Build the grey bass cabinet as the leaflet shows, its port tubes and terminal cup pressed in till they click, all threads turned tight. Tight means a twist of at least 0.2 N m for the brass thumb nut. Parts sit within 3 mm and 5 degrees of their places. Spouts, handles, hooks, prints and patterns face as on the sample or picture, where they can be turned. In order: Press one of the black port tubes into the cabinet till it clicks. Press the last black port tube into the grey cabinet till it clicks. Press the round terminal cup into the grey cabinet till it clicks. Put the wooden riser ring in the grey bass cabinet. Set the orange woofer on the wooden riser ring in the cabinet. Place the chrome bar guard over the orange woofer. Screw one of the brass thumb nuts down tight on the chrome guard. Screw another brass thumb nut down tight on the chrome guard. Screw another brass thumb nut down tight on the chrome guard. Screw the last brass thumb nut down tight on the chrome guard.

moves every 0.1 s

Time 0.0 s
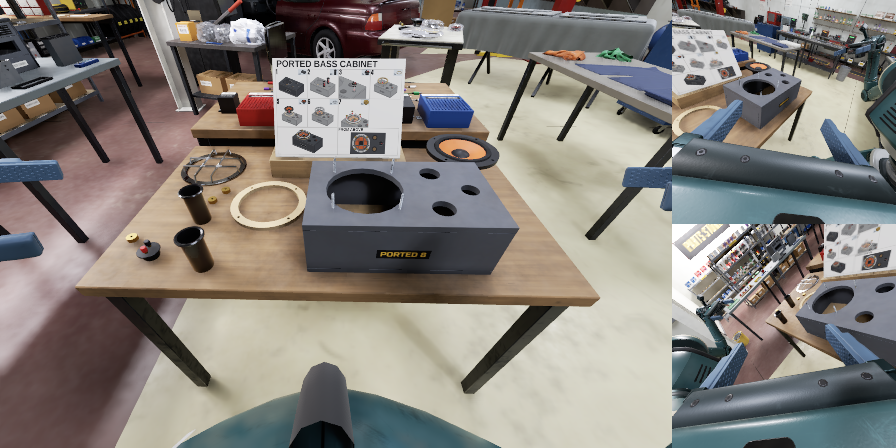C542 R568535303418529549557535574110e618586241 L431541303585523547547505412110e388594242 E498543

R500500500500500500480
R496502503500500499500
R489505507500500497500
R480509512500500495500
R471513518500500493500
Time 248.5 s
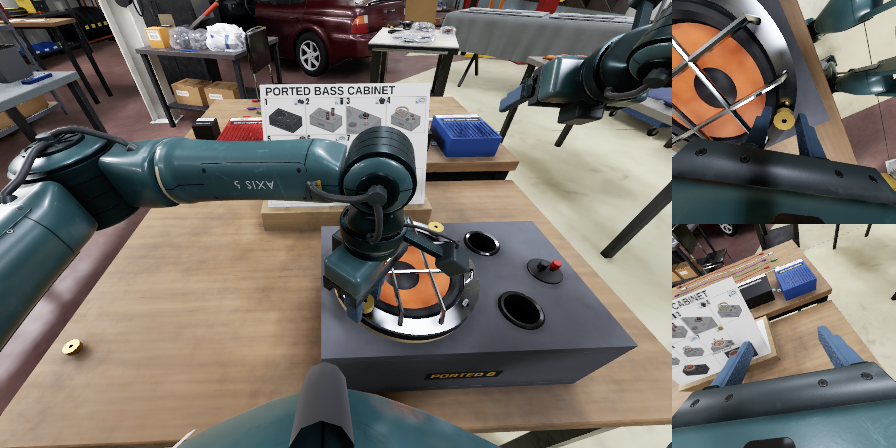C542 R583543367509557582599502487090e627523267 L509588302500600499443499418034e435539310 E498543

L500500499500446500500
L500500500499446500500
L500500501499446500500
L501500500500445500500
L501500500500446501500e501502500
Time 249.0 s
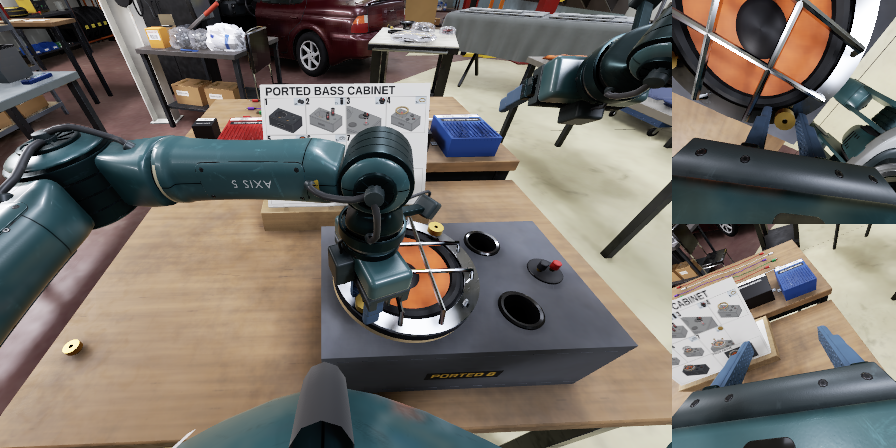C542 R583543367509557582599502487090e627523267 L509588302501600499532499405034e434539310 E498543

L500500500500447500500
L500500500500446500500
L500499500499445500500
L500500500499446500500
L500500501500446500500
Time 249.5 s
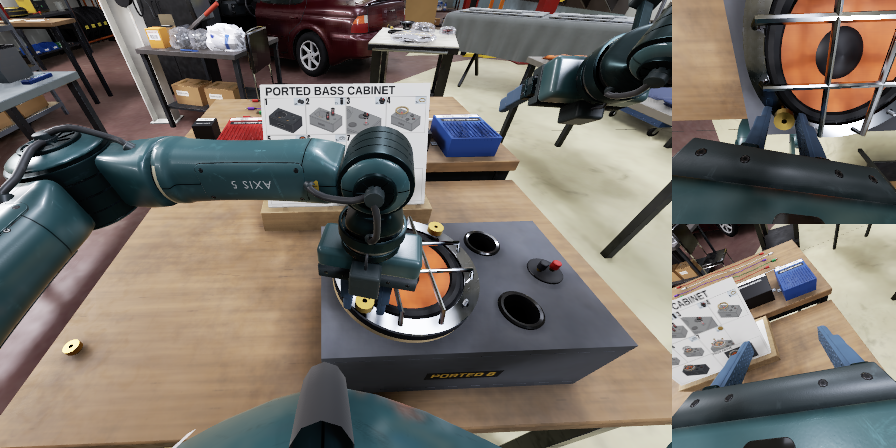C542 R583543367509557582599502487090e626523267 L510588302501600500599499487034e434539310 E498543

L500500500500446501500
L500500500499446501500
L500500500499450500500
L500500500500458500500
L500500500500470500500
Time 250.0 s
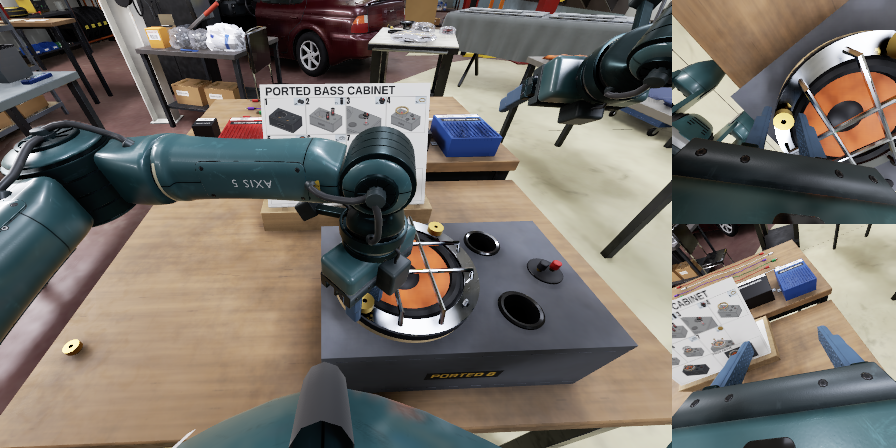C542 R583543367509557582599502487090e626523267 L510588302501600500573499568034e434538310 E498543

L500500500500485500500
hold
hold
L500500500500500500487
L500501500
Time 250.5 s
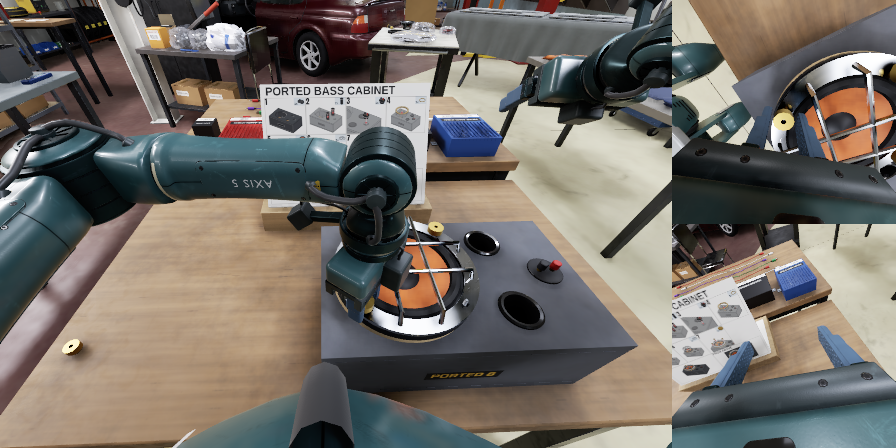C542 R583543367509557582599502487090e627523267 L509588302501600501558499581033e434538310 E498543

hold
hold
L500501500500506500500
L500501500500518500495
L500501500500532500500
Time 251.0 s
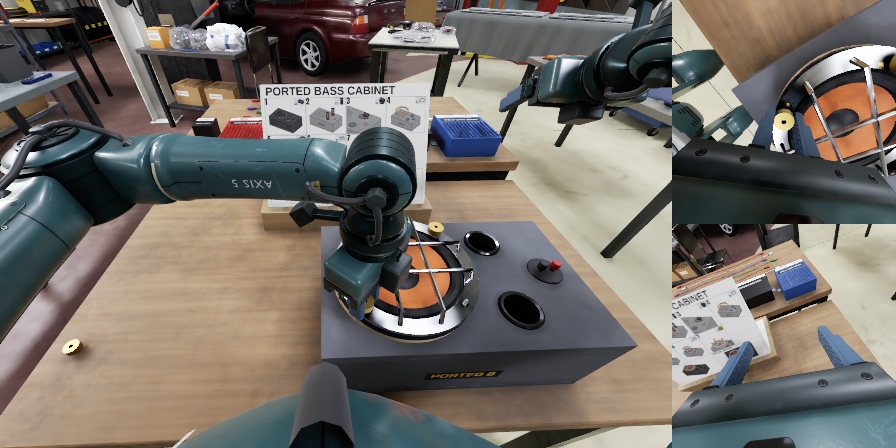C542 R583543367509557582599502487090e626523267 L509588302501600501567499574025e434538310 E498543

L500501500500544500500
L500501500500551500500
L500501500500553500500
L500501500501554499500
L500501499501554499500
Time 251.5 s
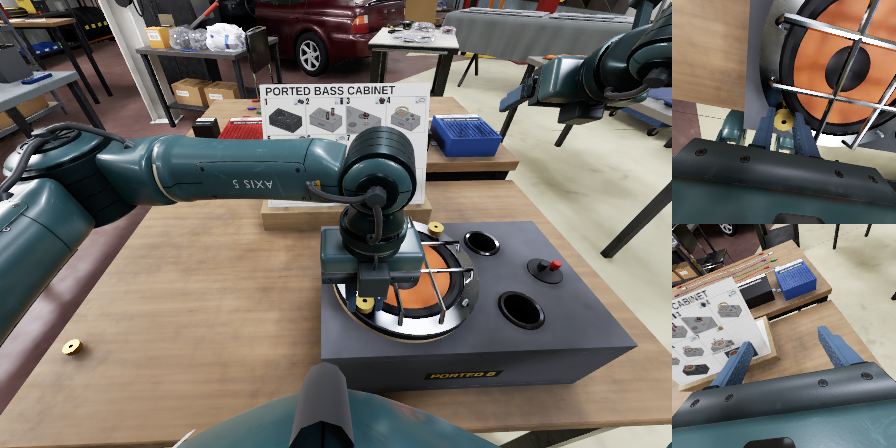C542 R583543367509557582599502487090e626523267 L510588302501600500600499490025e434539310 E498543

L500501500500554500500
L500501500500554500500
L500501500500554500500
L499501500500554500500
L499501500500554500500
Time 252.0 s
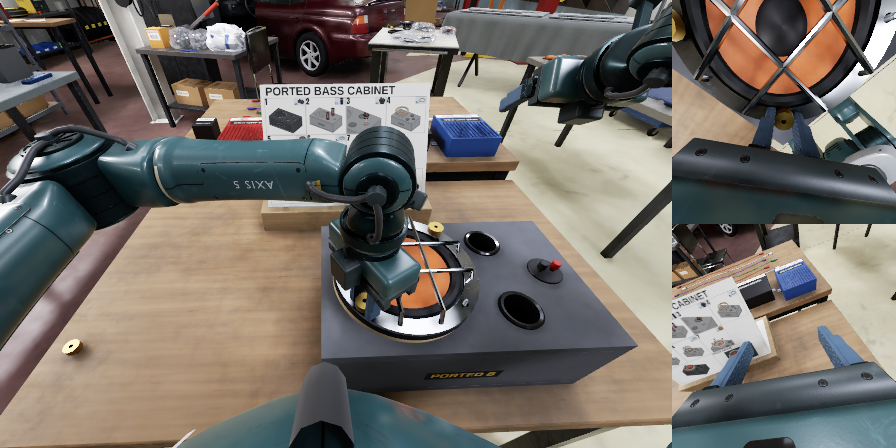C542 R583543367509557582599502487090e626523267 L510588302501600499544499410024e434539310 E498543

L499501500501555500500
L499501500501555499500
L499500500500554500500
L499500500500554500500
L499500500501554500500
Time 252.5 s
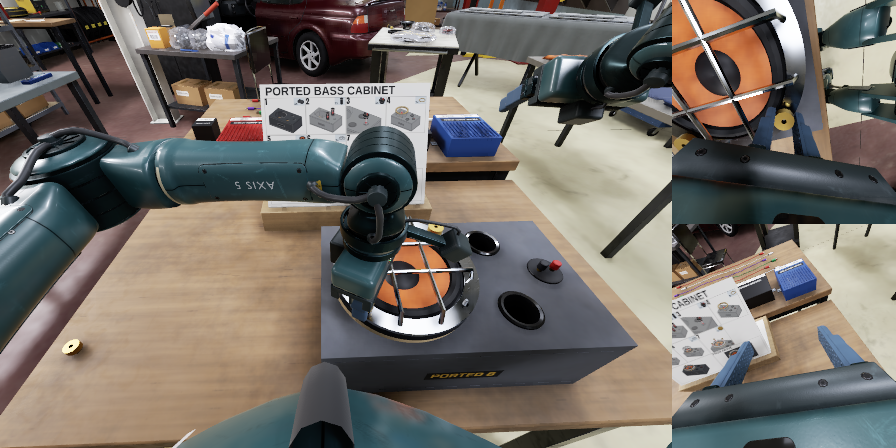C542 R583543367509557582599502487090e626523267 L510588302500600499446499416024e435540310 E498543

L499500500501554500500
L499500500500553500500
L499500500500554500500
L499500501500555500500
L499500501500555500500
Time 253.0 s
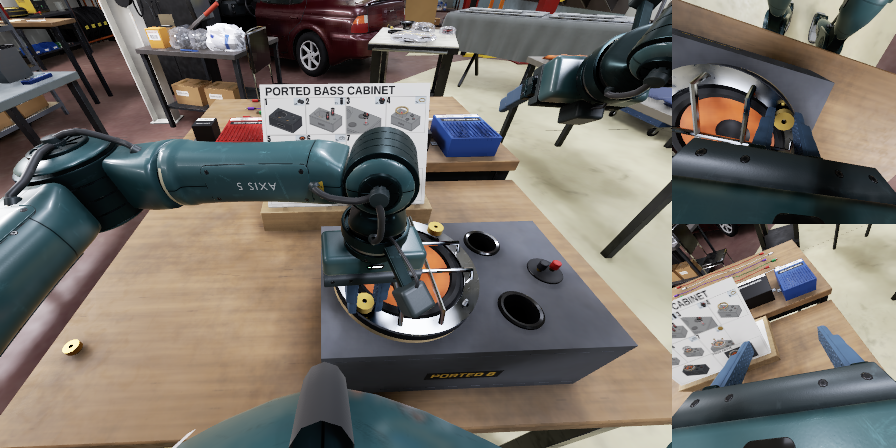C542 R583543367509557582599502487090e626523267 L509588302499600499400499503024e435540310 E498543

L499500501501554499500
L499500501501553499500
L500500501500554500500
L500500501500551500500
L500500501500543500500
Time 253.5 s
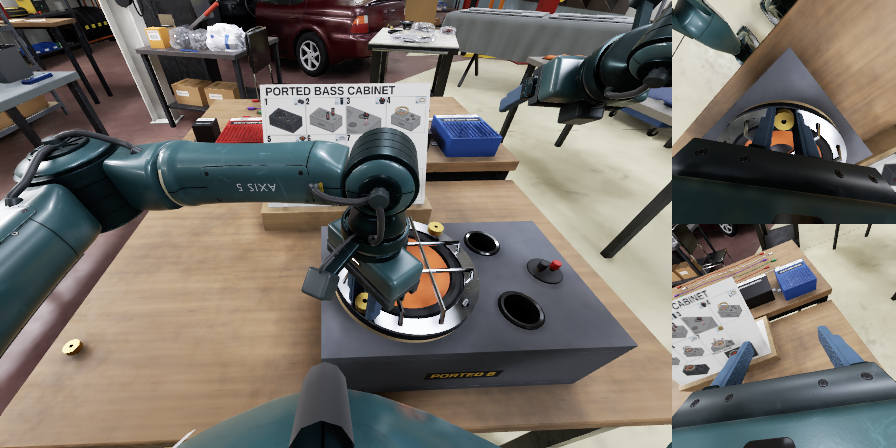C542 R583543367509557582599502487090e627523267 L510588302500600500449500586024e435541310 E498543

L500500501501530500500
L500500500501515500500
hold
hold
L500500501500500500510
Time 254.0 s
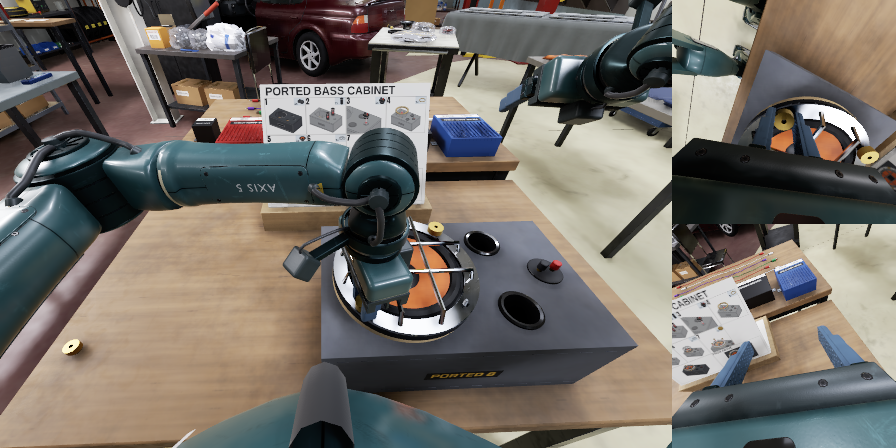C542 R583543367509557582599502487090e627523267 L510588302500600500474500597024e435541310 E498543

hold
hold
hold
L500500499500495500500
L500500499500482500500
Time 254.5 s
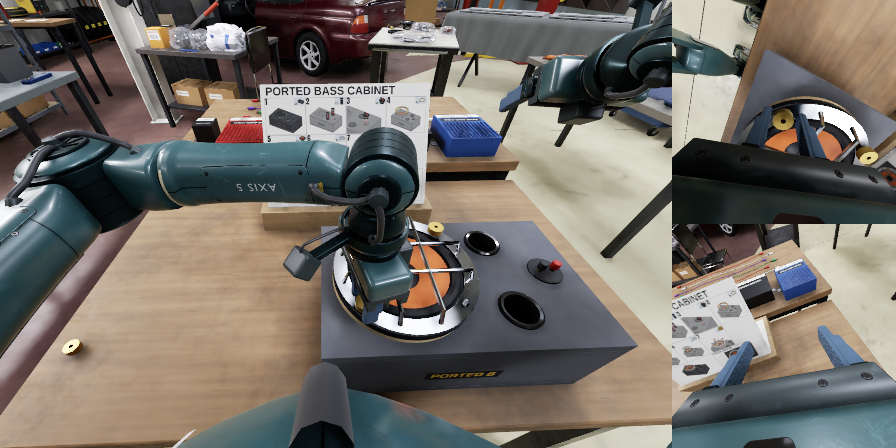C542 R583543367509557582599502487090e626523267 L510588302500600500471500596034e435541310 E498543

L500500500500468500500
L500500500501457500500
L500500500501449500500
L500500500500446500500
L500500500500446500500
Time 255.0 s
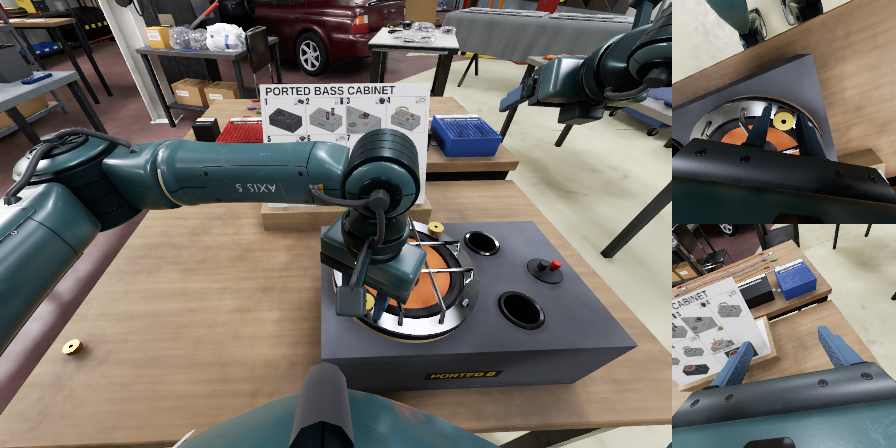C542 R583543367509557582599502487090e626523267 L509588302499600501411499545034e435540310 E498543

L500500500500446500500
L500500500500446500500
L500500500500446500500
L500500500500446500500
L500500500500447500500
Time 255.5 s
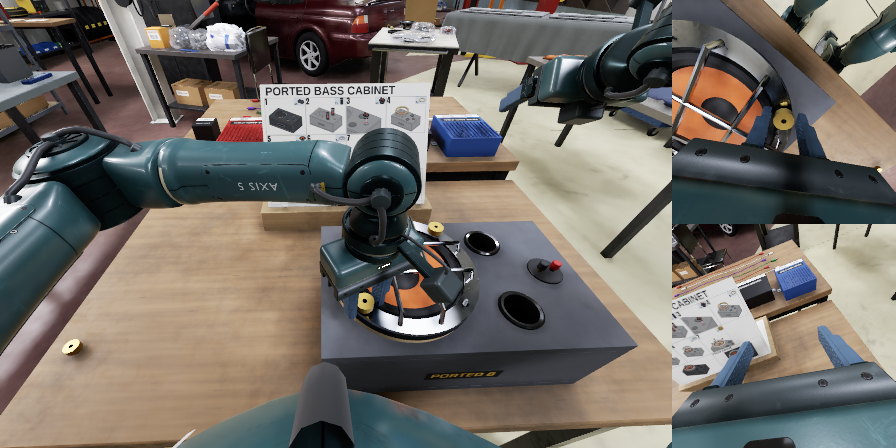C542 R583543367509557582599502487090e627523267 L509588302499600500411499455034e436540310 E498543

L500500500501447500500
L500500500501446500500
L500500500500445500500
L500500500500446500500
L500500500500447500500
